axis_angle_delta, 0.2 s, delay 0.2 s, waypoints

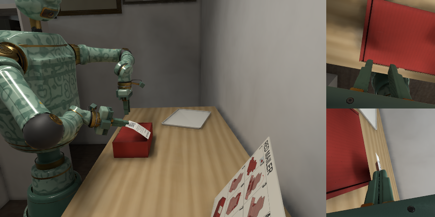R 385 -11 161, 81 49 -32, 37 1 93, 0. L 353 165 163, 0 1 -100, 1 -100 -1, 30. Base. Camera 620 -892 490, -7 96 -29, 100 7 -3

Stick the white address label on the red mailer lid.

right position: -0.1 0.6 0.1; rotation: 0.95 0.32 -0.04 0.2; gripper: 0.0
left position: 0.0 -0.1 0.0; rotation: -0.06 -1.00 0.02 0.6
base: 0.0 0.0 0.0
